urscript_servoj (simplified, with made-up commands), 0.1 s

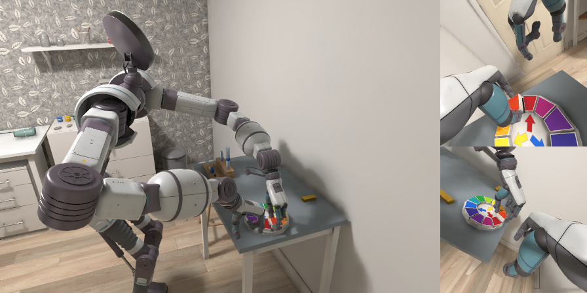R joints 102 87 -101 125 51 -38 39, 565 -390 104, 0 0 -100, 96 29 0, 46, tips 21 13 153, 21 103 155, 9 54 93. L joints 99 9 -97 81 75 -42 1, 690 -268 58, 0 0 -100, -29 96 0, 21, tips 21 -28 153, 23 -85 154, 9 -55 79. Torso joints 462. Base. Camera 440 -1241 828, 3 92 -40, 100 -4 -3
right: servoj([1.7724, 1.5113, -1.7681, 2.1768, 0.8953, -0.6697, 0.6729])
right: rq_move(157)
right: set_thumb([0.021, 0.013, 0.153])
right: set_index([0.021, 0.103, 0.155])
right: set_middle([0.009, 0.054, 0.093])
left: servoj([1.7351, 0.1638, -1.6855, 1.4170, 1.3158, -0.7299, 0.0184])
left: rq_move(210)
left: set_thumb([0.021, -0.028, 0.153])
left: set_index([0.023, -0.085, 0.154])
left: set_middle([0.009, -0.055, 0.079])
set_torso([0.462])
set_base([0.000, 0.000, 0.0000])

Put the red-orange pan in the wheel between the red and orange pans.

left: servoj([1.7269, 0.1603, -1.6866, 1.4092, 1.3113, -0.7247, 0.0150])
left: rq_move(242)
left: set_thumb([0.023, -0.045, 0.149])
left: set_index([0.025, -0.069, 0.150])
set_base([0.000, 0.000, 0.0002])
